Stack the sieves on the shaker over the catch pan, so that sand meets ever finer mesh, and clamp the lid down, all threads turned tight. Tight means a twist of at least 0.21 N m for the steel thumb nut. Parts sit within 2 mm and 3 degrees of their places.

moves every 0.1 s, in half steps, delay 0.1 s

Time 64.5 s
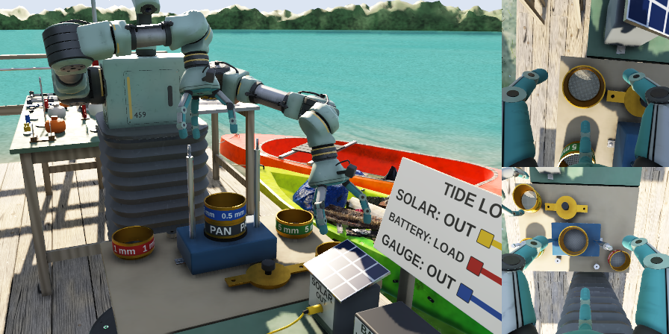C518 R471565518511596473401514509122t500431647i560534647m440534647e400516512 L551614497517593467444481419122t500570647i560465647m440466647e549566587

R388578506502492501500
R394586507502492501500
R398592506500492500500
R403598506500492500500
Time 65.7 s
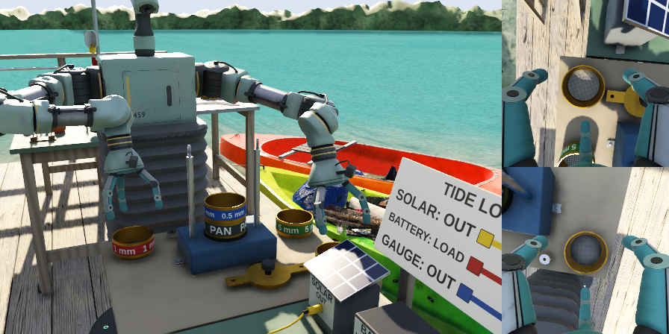C518 R426616519515596476401515495122t500431647i560534647m440534647e355551502 L551614497517593467444481419122t500570647i560465647m440466647e549566587

hold
R499502502
hold
hold
R499518502
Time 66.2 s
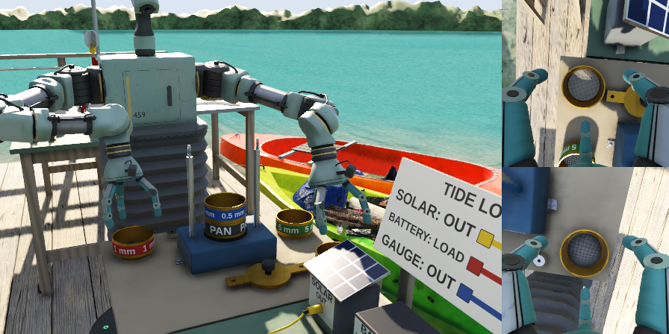C518 R425620519515596476401514495122t500431647i560534647m440534647e354554503 L551614497517593467444481419122t500570647i560465647m440466647e549566587

R501538502
R501560502
R500566500t500504500i497499500m503499500
R498560501t500512500i491495500m510495500
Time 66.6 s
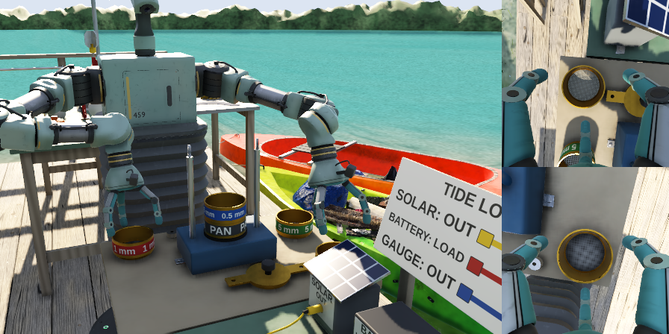C518 R425627519515596476401514495122t500431647i560534647m440534647e354558503 L551614497517593467444481419122t500570647i560465647m440466647e549566587

R498544501i491495500m510494500
R499524504t500508500i491495500m509495500
R499510502t500493500i497498500m504498500
Rt500500501i492496500m508495500
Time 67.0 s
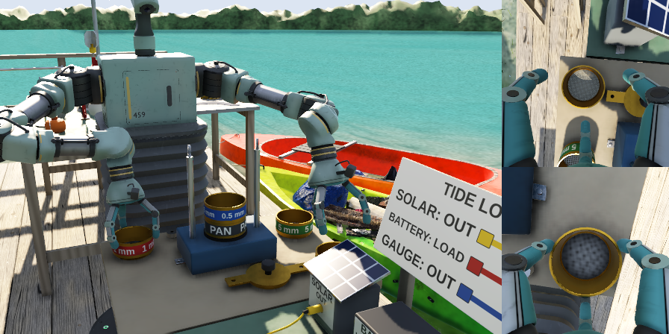C518 R425634519515596476401514495103t500441647i552530647m449530647e354565504 L551614497517593467444481419122t500570647i560465647m440466647e549566587

Rt500518500i472484497m528484497
Rt500536496i456475487m544475487
Rt500537495i454474485m546474485
Rt500532496i458476488m541476488
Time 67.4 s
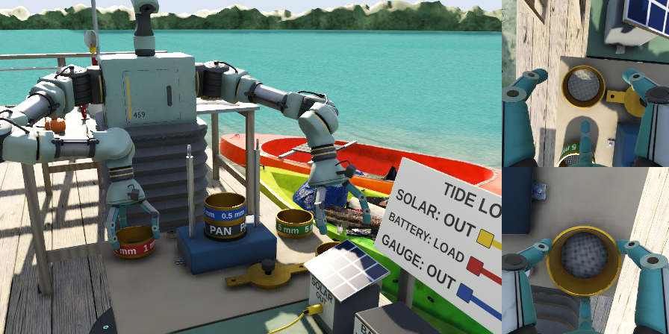C518 R425635519515596476401514495098t500440647i549528647m452528647e354565504 L551614497517593467444481419122t500570647i560465647m440466647e549566587

Rt500527497i464479491m536479491
Rt500522499i469481494m531482494
R498494501t500516500i476485497m524486497
R499470502t500513500i480488498m520488498
R502440501500500500500t500511501i482489499m518490499
R506402502t500510501i484490499m517491499
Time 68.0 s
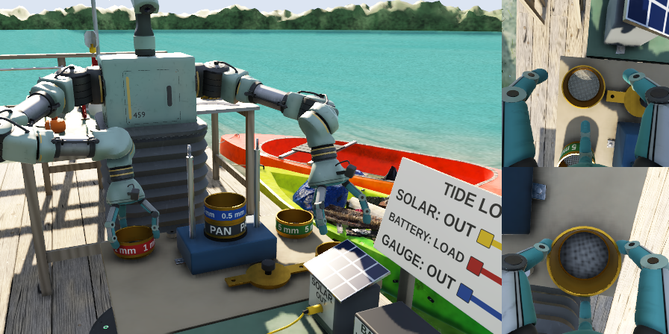C518 R425634519515596476401514495099t500439647i549529647m452528647e354564504 L551614497517593467444481419122t500570647i560465647m440466647e549566587

R510378503500502500500
R516364502500504500500t500512500i483490498m518491498
R520360502t500514500i481489498m520489498
R527362501499504502500t500515500i480488498m521489497
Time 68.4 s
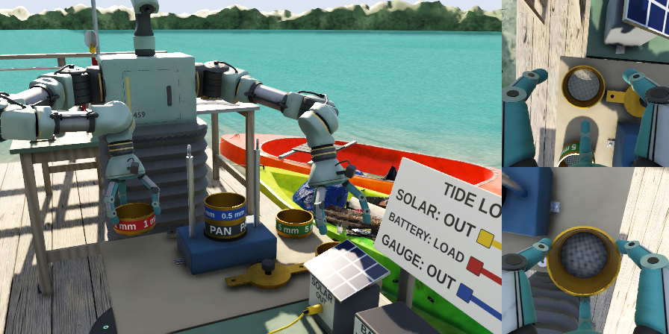C518 R427615519515596476401514496100t500438647i549528647m452528647e356551502 L551614497517593467444481419122t500570647i560465647m440466647e549566587

R531362501500506500500i479487498
R535364500500506500500
R539364501500508500500
R546368501500506500500
